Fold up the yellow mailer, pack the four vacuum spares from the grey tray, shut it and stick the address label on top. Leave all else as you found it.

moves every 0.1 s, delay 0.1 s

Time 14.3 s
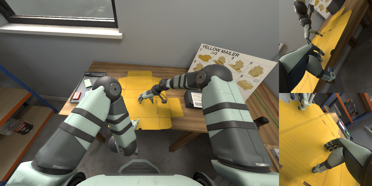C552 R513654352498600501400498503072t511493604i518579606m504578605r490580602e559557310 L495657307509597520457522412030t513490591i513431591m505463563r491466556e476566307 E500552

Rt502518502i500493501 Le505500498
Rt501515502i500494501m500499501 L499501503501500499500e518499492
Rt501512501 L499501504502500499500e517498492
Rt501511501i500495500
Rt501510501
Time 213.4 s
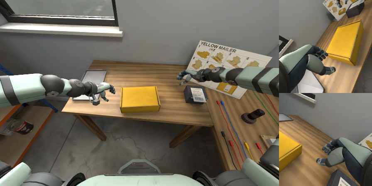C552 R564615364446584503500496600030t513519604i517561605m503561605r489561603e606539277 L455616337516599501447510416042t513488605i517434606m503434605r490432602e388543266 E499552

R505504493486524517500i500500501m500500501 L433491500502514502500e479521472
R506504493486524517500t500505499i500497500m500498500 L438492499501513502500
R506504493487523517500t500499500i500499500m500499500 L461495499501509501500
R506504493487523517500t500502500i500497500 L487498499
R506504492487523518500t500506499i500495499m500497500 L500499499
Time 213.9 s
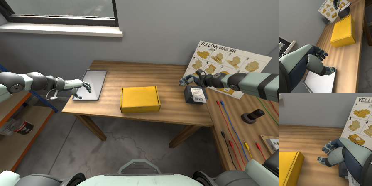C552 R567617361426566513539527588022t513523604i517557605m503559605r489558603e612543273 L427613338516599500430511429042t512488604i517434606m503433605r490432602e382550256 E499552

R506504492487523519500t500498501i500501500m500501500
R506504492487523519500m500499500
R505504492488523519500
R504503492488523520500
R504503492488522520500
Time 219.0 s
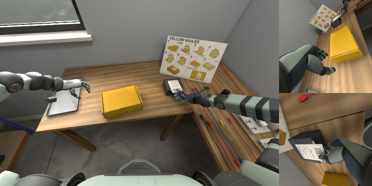C552 R567638363446508584504600493005t513531604i517548605m503549605r489546602e616562277 L427613338515599500430511429042t512488604i517434606m503433605r490432602e381550256 E499552

Rt500504500i500495500m500495500
Rt500504500i500496500m500496500
Rt500503499i500498499m500499499r500497500
Rt500507497i500496498m500498499
Rt501511495i500494497m500498498
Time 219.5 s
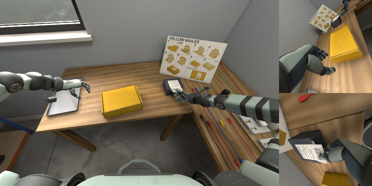C552 R567638363446508584504600493000t513534605i517544606m503544606r489541603e616562277 L427613338515599500430511429042t512488604i517434606m503433605r490432602e381550256 E499552

hold
Ri499493497m500496498r500498499
hold
R501500499
R502500499
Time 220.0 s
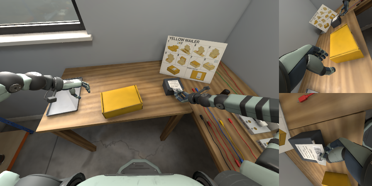C552 R567638363446508584504600493000t513535604i517544605m503544605r489539602e616562277 L427613338515599500430511429042t512488604i517434606m503433605r490432602e381550256 E499552

hold
hold
R502488497
R501475496
R492465493499499500500
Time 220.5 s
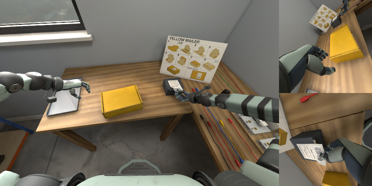C552 R567636362446508584505600493000t513535604i517544605m503544605r489538602e616561276 L427613337515599500430511429042t512488604i517434606m503433605r490432602e382550256 E499552

R479462491
R459470492498498499500
R442482493496497499500
R433489493495496499500
R432491491496496499500
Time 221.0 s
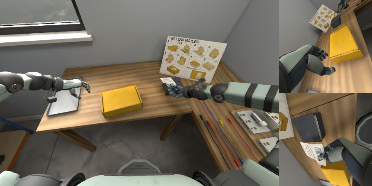C552 R548622359443513581506599489000t513535604i517544605m503543605r489538602e612550278 L427613338515599500430511429042t512488604i517434606m503433605r490432602e381550257 E499552

R434491488496496499500
R435491485496496500500 L504499499500501500500t500498500i500503499m500501500r500502500
R436492483496496500500 L521503508500508502500t500499500i500501499r500505500
R437494482496496499500 L541507518500516504500t501494499i500504499r500504500
R438496480496496499500 L553510523499520504500t500499500i500501500m500501500r500501500
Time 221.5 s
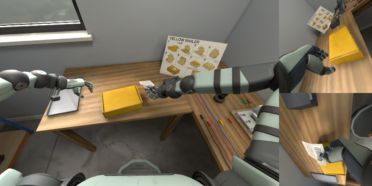C552 R510618351437520575509598481000t513535604i517544605m503543605r489538602e584538296 L436615342512599498422509437039t512487604i517436605m503434605r490436602e388546266 E499552

R439496478496497499500 L555511523499520504500t500499500i500500501r500501500
R438496475496497500500 L555510521500520504500t500492499i500504500m500503500
R441497475495496499500 L553509520500519503500t500499500i500501500m500501500
R455508480493497498500 L552509520500519503500t500498500i500502500
R472520488490498498500 L549509520500519503500t500503500i500499500m500501500
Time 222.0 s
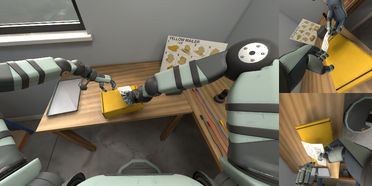C552 R480617340434527570512596474000t513535604i517544605m503543605r489538602e561534299 L460620352505600493406503466032t513482604i517439605m503436605r490437602e405542287 E499552

R489525495488499497500 L533506513501512502500t500502500
R498522499487500496500 L514502504501504501500
R500518499486500496500
R499514499487500496500
R501509499491500497500
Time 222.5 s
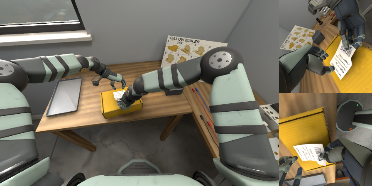C552 R475629338436547561518586453000t513535604i517544605m503543605r489538602e551541303 L471622356502600493402500480034t512484604i517438605m503437605r490437602e418545297 E499552

R502503500
hold
L501499499
hold
hold
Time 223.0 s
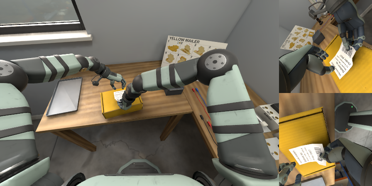C552 R475631338437551558520583448000t513535604i517544605m503543605r489538602e550543303 L471622356502600494402500480034t512484604i517438605m503437605r490437602e418545297 E499552

L501514499
L501527499
L501528499
L501520499
L501510498
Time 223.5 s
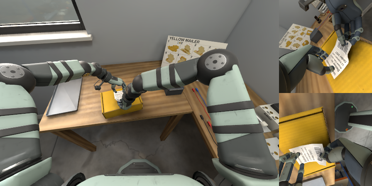C552 R475631338437551558520583448000t513535604i517544605m503543605r489538602e550543303 L471632356502600494402500479034t512484604i517438605m503437605r490437602e419549299 E499552

hold
hold
hold
L501500499
L501504499
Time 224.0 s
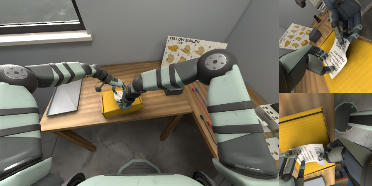C552 R475631338437551558520583448000t513535604i517544605m503543605r489538602e550543304 L471633356502600494402500479034t512484604i517438605m503437605r490437602e419551300 E499552

L501507499
L500508499
L500510499
Lt500499501m500500501
Lm500499501
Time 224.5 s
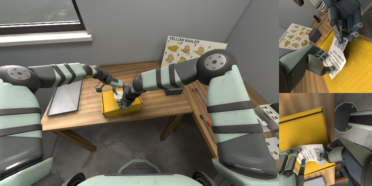C552 R475631339437551558520584449000t513535604i517543605m503544605r489538602e550543305 L471635357502600495402500480035t513485604i517438605m503438604r490437602e419552301 E499552

L499510499t500495500i500503500m500500501
Lt500490499i500505499m500501500
Lt500491499
Lt500493499i500501500
Rt500507498i500495499m501497499 Lt499495499i500498500
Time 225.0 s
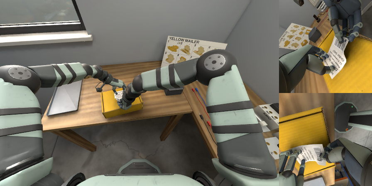C552 R475631339437551558520583448000t513535604i517543605m503544605r489538602e550543305 L471635358501600495402500480031t514484604i517442604m504438604r490437602e420552301 E499552

R500498500t500502499i500498499m500499499 Lt499496500
R500497501t500499500i500501500m500501500 Lt499497500i500498500
R500497501r500501500 L500510498
Rt500501500m500499500 Lt499496500
R501499498t500501500m500499500 Lt499495500
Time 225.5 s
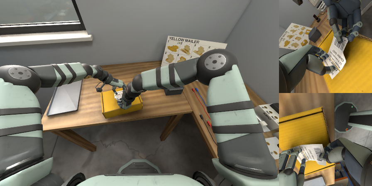C552 R475630339437551558520583448000t513533604i517545605m503545605r489539602e550543305 L471635358501600495402500480033t514485604i517440605m504439604r490437602e420552301 E499552

R502500496t500498500i500502500m500502500r500502500
R503500495t500494500i500507500m500507500r500506500
R503500494t500491500i500511500m500509499r500510500
R503499491500499500500t500493500i500510499m501510499r500513501 L500509498
R504499489i500506499m501507497r500510500
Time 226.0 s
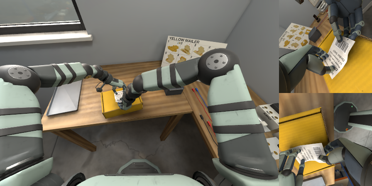C552 R476630338437551559519584449013t513528604i517553605m503553607r489546602e551542304 L471635357501600494402500480033t514484604i517440605m504439604r490437602e420551301 E499552

R505498485i501500500r500506500
R505498484m500501497
R504498492i500497501m500497501 Lt497498500
Lm500499501
Rm500496501 Lt498499500
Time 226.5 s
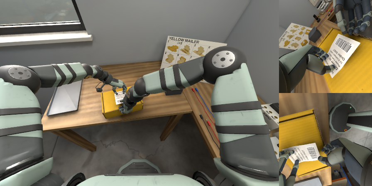C552 R477630333436551558520584449018t513525604i518554605m504557604r489554602e552541304 L471635358501600494402500479031t515483604i517440605m503439604r490437602e419552302 E499552

hold
Li500499501
Lt497500501
R500501501
hold
